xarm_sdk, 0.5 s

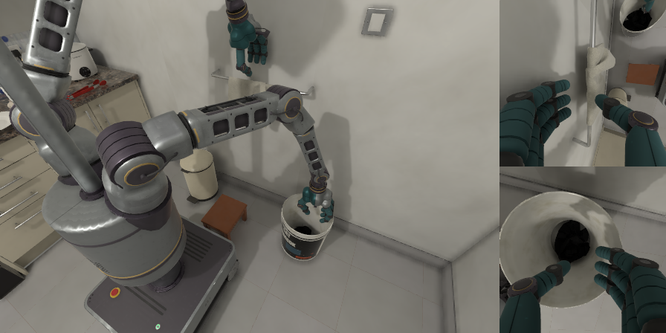R 647 -593 392, 10 -8 -99, 19 -98 10, 56, tips 0 -43 232, 37 41 235, 0 41 234, -37 41 235. L 805 -117 1100, 41 -1 -91, -91 0 -41, 56, tips 0 44 232, 37 -41 235, 0 -41 234, -37 -41 235. Camera -192 -674 1507, 62 37 -69, 49 -87 -4
right.set_servo_cartesian([646.6, -593.4, 392.3, 174.5, -4.8, 11.5])
right.set_gripper_position(235)
right.move_thumb(0.0, -43.4, 232.3)
right.move_index(36.8, 40.9, 234.5)
right.move_middle(0.0, 40.6, 234.3)
right.move_ring(-36.8, 40.7, 234.6)
left.set_servo_cartesian([805.4, -116.6, 1099.5, -156.0, -0.3, -90.3])
left.set_gripper_position(237)
left.move_thumb(0.0, 43.5, 232.0)
left.move_index(36.8, -41.0, 234.6)
left.move_middle(0.0, -41.0, 234.4)
left.move_ring(-36.8, -40.9, 234.6)

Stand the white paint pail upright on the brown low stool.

right.set_servo_cartesian([663.8, -650.8, 430.1, 174.5, -4.9, 11.5])
right.set_gripper_position(234)
right.move_thumb(0.0, -43.9, 232.5)
right.move_index(36.9, 41.0, 234.4)
right.move_middle(0.0, 40.5, 234.2)
right.move_ring(-36.9, 40.6, 234.7)
left.set_servo_cartesian([694.6, -119.2, 1116.2, -156.3, 0.2, -91.0])
left.set_gripper_position(236)
left.move_thumb(0.0, 43.1, 232.0)
left.move_index(36.9, -41.0, 234.5)
left.move_middle(0.0, -40.9, 234.4)
left.move_ring(-36.9, -41.3, 234.5)
